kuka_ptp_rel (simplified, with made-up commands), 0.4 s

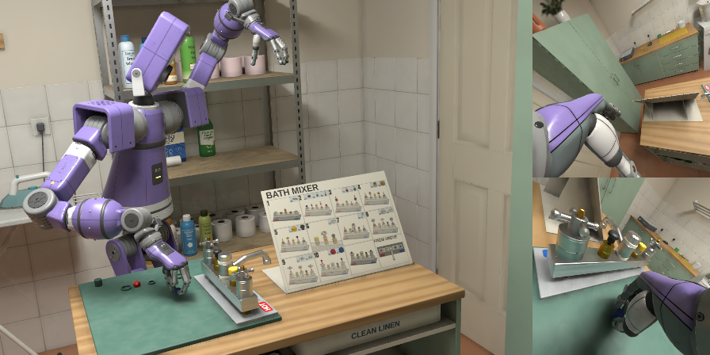R joints 4 56 -10 111 38 -54 26, 402 -339 41, 0 0 -100, 100 5 0, 13, tips 15 33 124, 24 61 125, 7 62 125, -10 40 59. L joints 15 133 35 96 125 -82 28, 348 279 616, 0 0 -100, -100 0 0, 96, tips 15 12 123, 21 -106 124, 4 -106 125, -13 -107 122. Torso joints 528. Base. Camera 1436 -1414 704, -54 81 -24, 84 54 -7

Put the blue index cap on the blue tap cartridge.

R: PTP_REL {A1 4.00, A2 4.84, A3 2.75, A4 8.92, A5 4.92, A6 -9.81, A7 3.67}
R: GRIP(0.0)
R: SET_thumb({thumb_x -1.3, thumb_y -0.4, thumb_z 1.0})
R: SET_ring({ring_x 0.0, ring_y 1.0, ring_z -1.5})
